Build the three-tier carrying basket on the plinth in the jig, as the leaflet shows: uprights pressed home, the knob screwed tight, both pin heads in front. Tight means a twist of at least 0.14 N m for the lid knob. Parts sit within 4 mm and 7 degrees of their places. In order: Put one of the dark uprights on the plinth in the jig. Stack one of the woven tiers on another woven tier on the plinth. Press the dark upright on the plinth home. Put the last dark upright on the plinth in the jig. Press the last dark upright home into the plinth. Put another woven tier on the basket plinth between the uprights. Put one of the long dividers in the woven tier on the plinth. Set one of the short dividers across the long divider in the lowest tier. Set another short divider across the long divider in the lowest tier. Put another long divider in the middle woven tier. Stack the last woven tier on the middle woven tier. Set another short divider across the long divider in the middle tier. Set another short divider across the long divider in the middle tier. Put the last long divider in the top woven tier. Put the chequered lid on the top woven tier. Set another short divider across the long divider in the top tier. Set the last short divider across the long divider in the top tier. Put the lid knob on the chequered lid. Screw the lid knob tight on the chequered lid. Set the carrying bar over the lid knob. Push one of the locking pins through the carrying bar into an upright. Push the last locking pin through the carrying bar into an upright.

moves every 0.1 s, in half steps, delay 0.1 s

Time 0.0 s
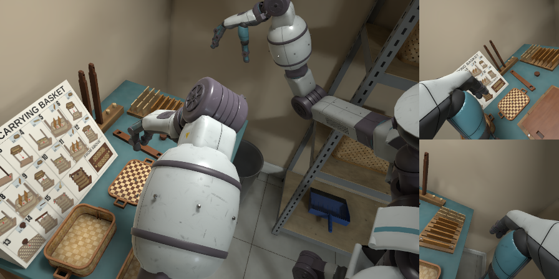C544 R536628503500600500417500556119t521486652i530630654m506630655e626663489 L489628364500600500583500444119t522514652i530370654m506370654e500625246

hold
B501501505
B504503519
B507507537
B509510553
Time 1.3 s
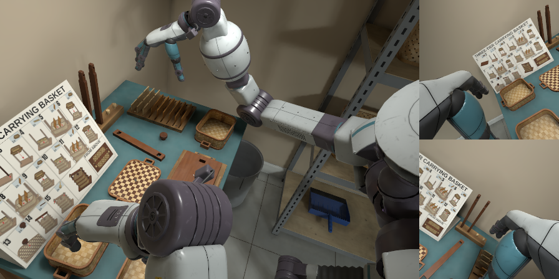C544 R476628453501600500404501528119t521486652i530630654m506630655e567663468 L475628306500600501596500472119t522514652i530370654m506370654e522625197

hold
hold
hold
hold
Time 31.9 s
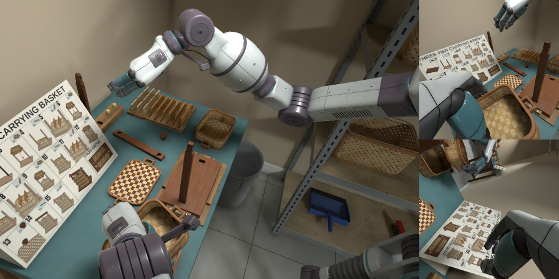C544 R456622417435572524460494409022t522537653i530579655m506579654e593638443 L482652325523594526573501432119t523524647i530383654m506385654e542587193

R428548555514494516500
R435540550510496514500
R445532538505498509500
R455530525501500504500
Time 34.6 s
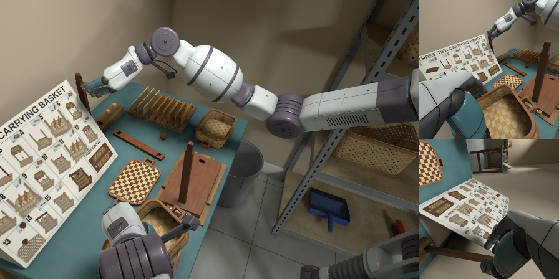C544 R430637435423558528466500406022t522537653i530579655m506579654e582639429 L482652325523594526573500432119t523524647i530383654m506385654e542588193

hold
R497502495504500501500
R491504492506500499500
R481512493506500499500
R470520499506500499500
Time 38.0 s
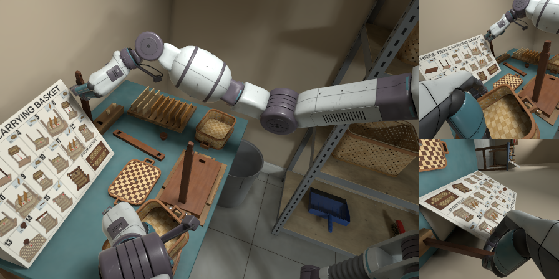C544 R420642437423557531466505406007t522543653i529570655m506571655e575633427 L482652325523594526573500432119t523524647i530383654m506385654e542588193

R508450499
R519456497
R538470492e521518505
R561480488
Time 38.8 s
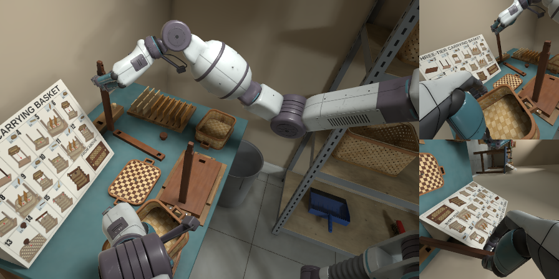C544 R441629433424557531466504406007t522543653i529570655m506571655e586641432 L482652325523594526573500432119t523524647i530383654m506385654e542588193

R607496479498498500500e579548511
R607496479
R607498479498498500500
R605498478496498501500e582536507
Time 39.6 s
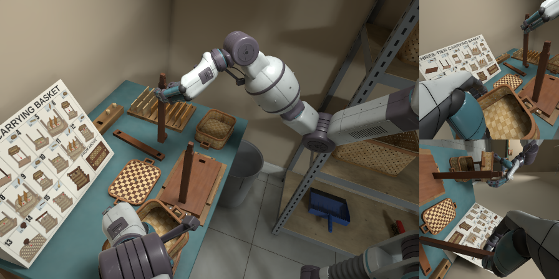C544 R486628424422557528467502406007t522543653i529570655m506571655e621658436 L482652325523594526573500432119t523524647i530383654m506385654e542587193

R605504478e589522500
R604504480498500500500e589518498
R596506481e588514496
R584508483e580512493
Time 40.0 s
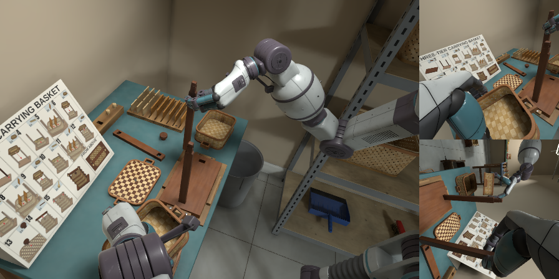C544 R508628419422557527468500405007t522543653i529570655m506571655e640663436 L482652325523594526574500432119t523524647i530383654m506385654e542587193

R565514486e566508490
R544524491498498498500e555508489
R525528494
R511524498
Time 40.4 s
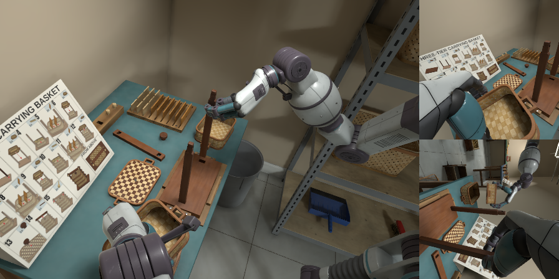C544 R520631417422557526468500405007t522543653i529570655m506571655e655665434 L483652325523594526573500432119t523524647i530383654m506385654e542588193

R502518500
hold
hold
hold
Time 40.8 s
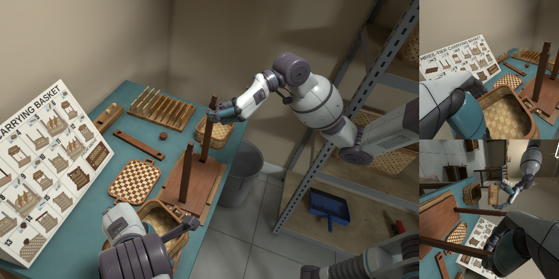C544 R522635417422558526468500405007t522543653i529570655m506571655e659666433 L482652325523594526574500432119t523524647i530383654m506385654e542587193

R500504500
R500508500502498502500
R500510500
R500508500500498502500
R500504500500498502500
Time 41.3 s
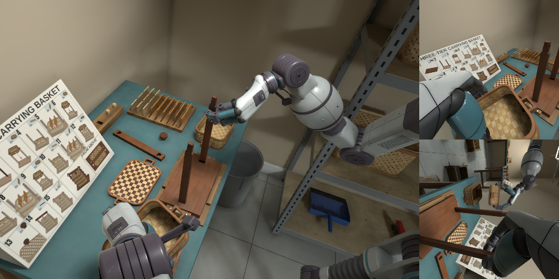C544 R521636417422557526469500405007t522543653i529570655m506571655e660666433 L482652325523594526573500432119t523524647i530383654m506385654e542587193

hold
hold
R500506500500498500500
R502512500
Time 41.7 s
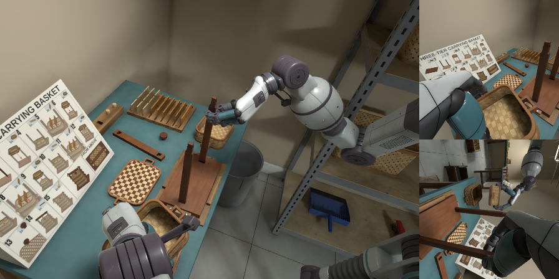C544 R521637417421556525470500405007t522543653i529570655m506571655e661666432 L482652325523594526573500432119t523524647i530383654m506385654e542587193

R502514500
R500510500
R500506500
hold
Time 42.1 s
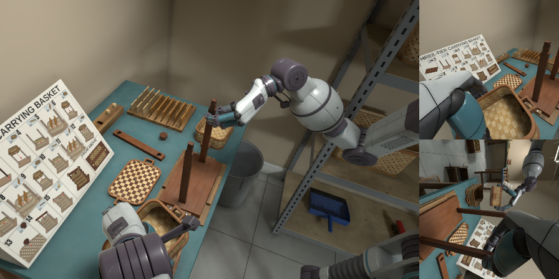C544 R522639417421556524471500404007t522543653i529570655m506571655e662666432 L482652325523594526573500432119t523524647i530383654m506385654e542587193

hold
hold
R500506498
R500510498e506504491
R500512500e506506491
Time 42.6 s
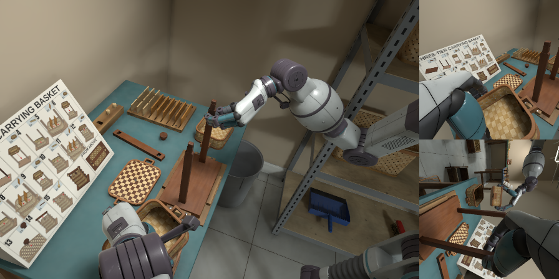C544 R521640417421556524471500404007t522543653i529570655m506571655e663666432 L482652325523594526573500432119t523524647i530383654m506385654e542587193

R500510500e505504495
R500508500e505502497
Re502500498
hold
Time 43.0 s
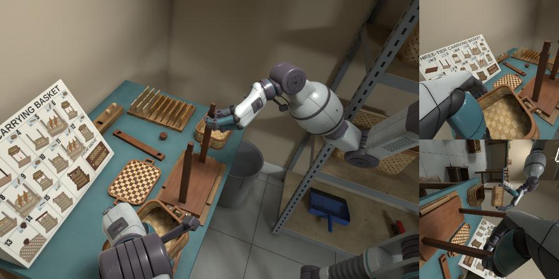C544 R522642417421556524471500404007t521543653i529570655m506571655e664667430 L482652325523594526573500432119t523524647i530383654m506385654e542588193

hold
Rt501512497i500492497m500496498
Rt500504499i500497499m500499499
R498500500496500497500t500499500i500501500m500501500
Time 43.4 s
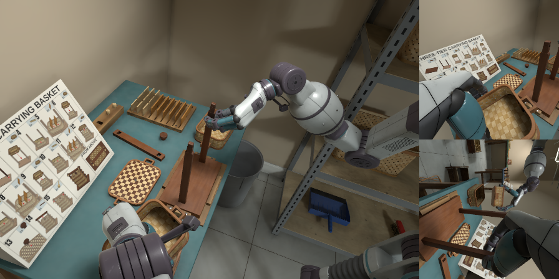C544 R522642417421556524471500404007t521543653i529570655m506571655e664667430 L482652325523594526573500432119t523524647i530383654m506385654e542587193

R498500500495502495500
R496500499489504490500i500501500m500501500
R494500497484506485500t500499500i500501500m500501500
R492498497477510480500t500497500i500503500m500503500
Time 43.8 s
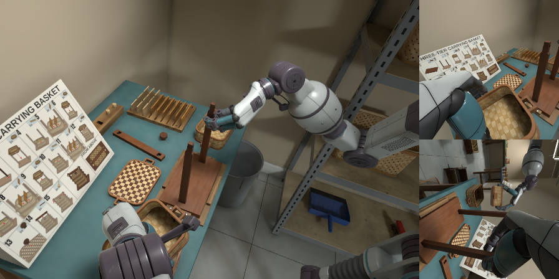C544 R521642416423560523469497405011t521541653i529572655m506572655e662667431 L482652325523594526573500432119t523524647i530383654m506385654e542587193

R491498494473512477500t500493500i500507500m500508500e452504494
R491498494474512475500t501491500i500510500m500510500e451504492
R491500494472512475500t500490500i500511500m500511500e452502494
R490498496472512475500t500490500i500511500m500510500e454500497
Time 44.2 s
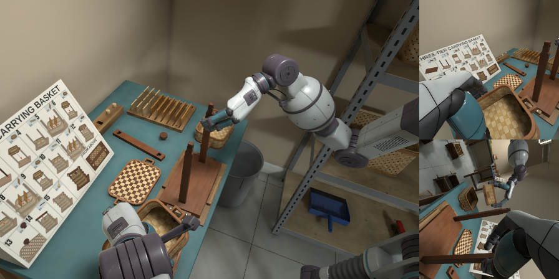C544 R520643415434573517462487408021t521536653i529577655m506578655e653668430 L482652325523594526573500432119t523524647i530383654m506385654e542587193

R490500496472512475500t500489500i500511500m500510500
R490498498473512477500t500489500i500511500m500510500
R490500496473510477500t500489500i500511500m500511500
R490502496472510475500t500489500i500511500m500511500
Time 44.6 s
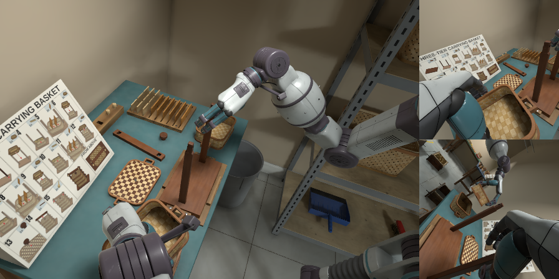C544 R519643414450586506451477416047t521524653i530591655m506591655e643667429 L482652325523594526573500432119t523524647i530383654m506385654e542587193

R490500498472512475500t500489500i500511500m500511500
R490502498475512478500t500490500i500510500m500510500e465500488
R492500497477510480500
R494502497481508483500
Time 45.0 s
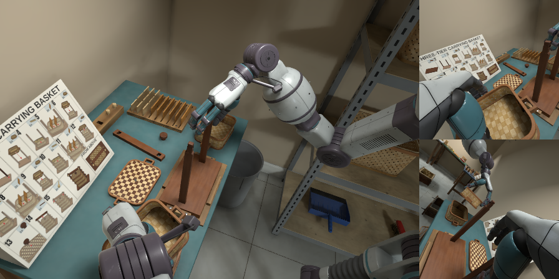C544 R517644413467594489438470427078t521508654i530607655m505607655e636667428 L482652325523594526573500432119t523524647i530383654m506385654e542587193

R494500499486506488500t500499500
R496502499489504490500
R498500500493502495500
R500500500496502497500
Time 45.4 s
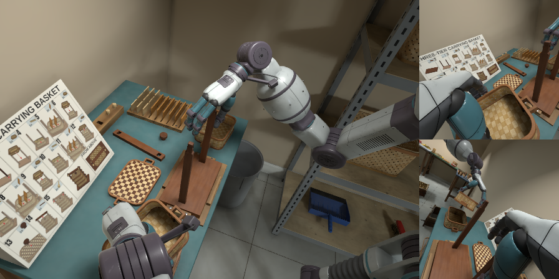C544 R517644412476595480432469433084t521505653i530610655m505610655e632667427 L482652325523594526573500432119t523524647i530383654m506385654e542587193

hold
hold
hold
hold
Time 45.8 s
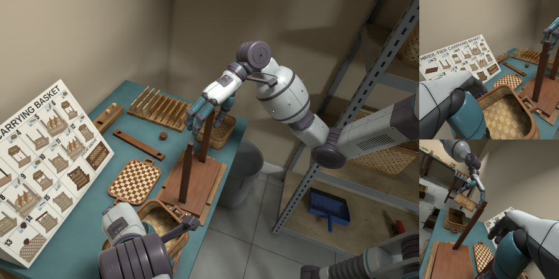C544 R517644412478595478431469435085t521505653i530610655m505610655e632667427 L482652325523594526573500432119t523524647i530383654m506385654e542588193

hold
hold
R498510498
R496520497
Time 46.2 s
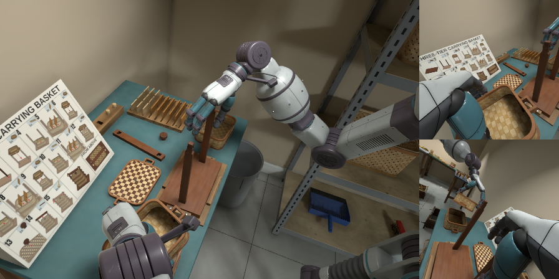C544 R517644412478595478431469435085t521505653i530610655m505610655e632667427 L482652325523594526573500432119t523524647i530383654m506385654e542588193

R496526497
R496526497
R496524497
R498522498e506506487
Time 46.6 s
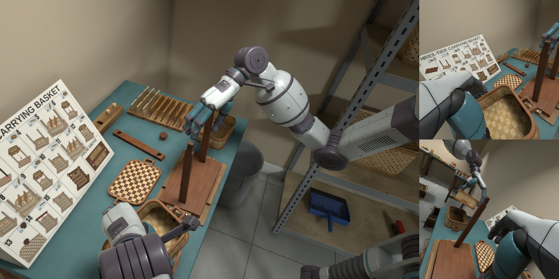C544 R516649411478595478431469435085t521505653i530610655m505610655e633668425 L482652325523594526573500432119t523524647i530383654m506385654e542588193

R500520500e508506487
R502526500e512506490
R500530502500500500500e513508492
R498534502t500501500
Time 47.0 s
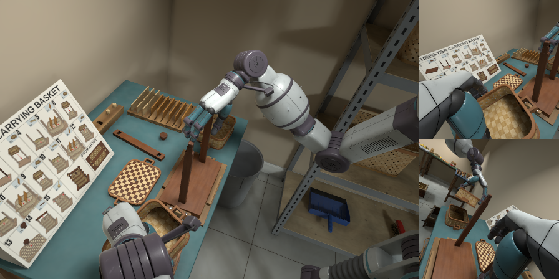C544 R516651411477595479431469435085t521505653i530610655m505610655e634668424 L483652325523594526573501432119t523524647i530383654m506385654e542587193

Rt500502500
hold
hold
R496532499
